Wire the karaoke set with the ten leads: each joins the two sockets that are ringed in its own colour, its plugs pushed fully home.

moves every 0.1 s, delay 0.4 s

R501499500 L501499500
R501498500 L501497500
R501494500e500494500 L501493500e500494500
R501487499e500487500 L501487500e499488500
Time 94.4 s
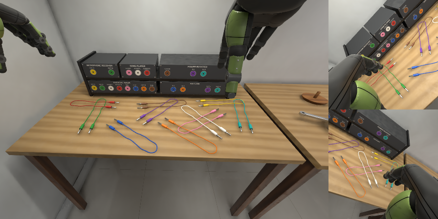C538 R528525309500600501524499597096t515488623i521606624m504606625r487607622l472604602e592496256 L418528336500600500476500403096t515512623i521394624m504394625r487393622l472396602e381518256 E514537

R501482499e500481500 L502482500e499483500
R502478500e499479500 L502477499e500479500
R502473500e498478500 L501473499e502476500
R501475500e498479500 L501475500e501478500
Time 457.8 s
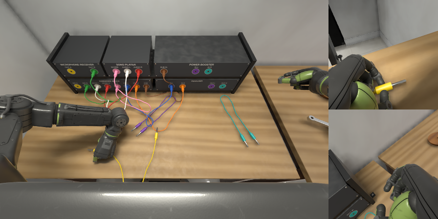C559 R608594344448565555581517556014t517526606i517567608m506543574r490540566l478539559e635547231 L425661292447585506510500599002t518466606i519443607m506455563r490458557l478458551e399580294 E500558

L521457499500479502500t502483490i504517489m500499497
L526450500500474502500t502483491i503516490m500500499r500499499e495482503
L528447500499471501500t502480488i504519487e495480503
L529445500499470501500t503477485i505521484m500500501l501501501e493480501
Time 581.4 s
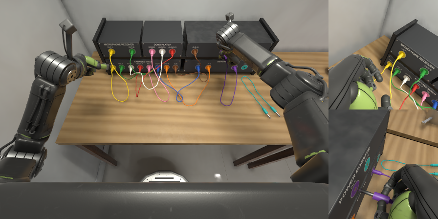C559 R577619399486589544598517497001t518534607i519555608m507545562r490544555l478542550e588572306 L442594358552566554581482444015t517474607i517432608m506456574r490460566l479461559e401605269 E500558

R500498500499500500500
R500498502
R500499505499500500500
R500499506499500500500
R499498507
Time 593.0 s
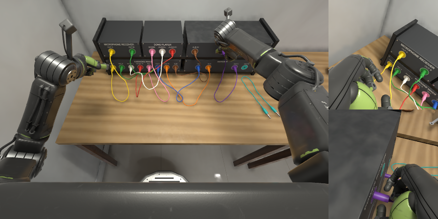C559 R577618408486585550598517498015t516526606i517568608m506543572r490541563l479539557e581566310 L442594358552566554581482444015t517474607i517432608m506456574r490460566l479461559e401605269 E500558

R500500440
R500500439
R500501440
R499501445
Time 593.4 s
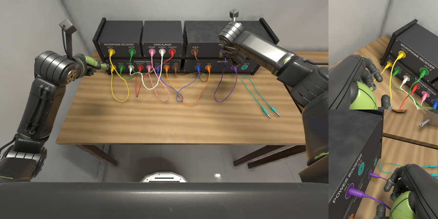C559 R577613394486586550599517498014t517526606i517568608m506544574r490540566l478539559e597566303 L442594358552566554581482444015t517474607i517432608m506456574r490460566l479461559e400605269 E500558

R499500458
R500500472
R500500486
R499500495
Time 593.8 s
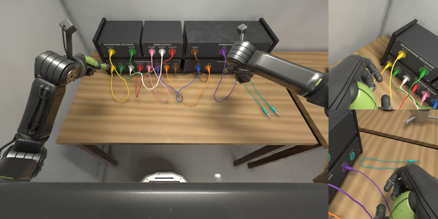C559 R578613366486585550599517498014t517526606i517568608m506544574r490540566l478539559e612567291 L442594358552566554581482444015t517474607i517432608m506456574r490460566l479461559e400605270 E500558

hold
hold
hold
B504495500
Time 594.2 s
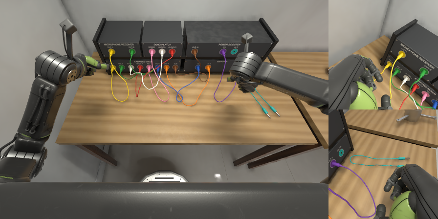C559 R578613356486585550599517498014t517526606i517568608m506544574r490540566l478539559e618567284 L442594358552566554581482444015t517474607i517432608m506456574r490460566l479461559e400605270 E500558

B513487500
B522477500
B530468500
B537461500
B541457500
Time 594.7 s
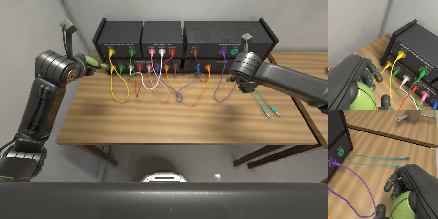C558 R578613356486586550599517498014t517526606i517568608m506544574r490540566l478539559e618567285 L442594359552566554581482444015t517474607i517432608m506456574r490460566l479461559e401605270 E500558

B541456500
B540458500
B537461500
B532467500
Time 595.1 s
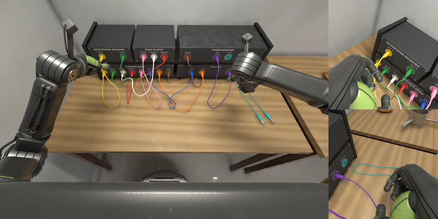C558 R578613356486586550599517498014t517526606i517568608m506544574r490540566l478539559e619567285 L443594359552566554581482444015t517474607i517432608m506456574r490460566l479461559e402605271 E500558

B524475500
B515484500
hold
R497496496
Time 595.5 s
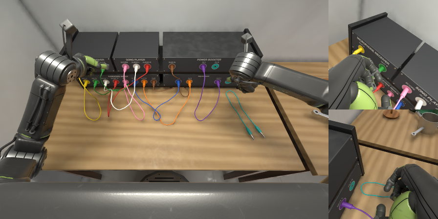C559 R577614355486586550598517498014t517526606i517568608m506544574r490540566l478539559e617567284 L442594358552566554581482444015t517474607i517432608m506456574r490460566l479461559e400605269 E500558

hold
hold
hold
hold
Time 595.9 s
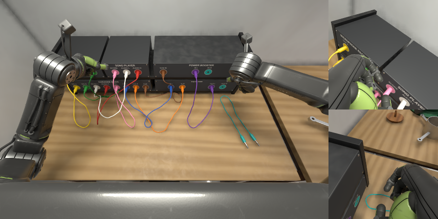C559 R576614355486586550598517498014t517526606i517568608m506544574r490540566l478539559e616567283 L441594357552566554581482444015t517474607i517432608m506456574r490460566l479461559e398605268 E500558

hold
hold
R499498498
hold
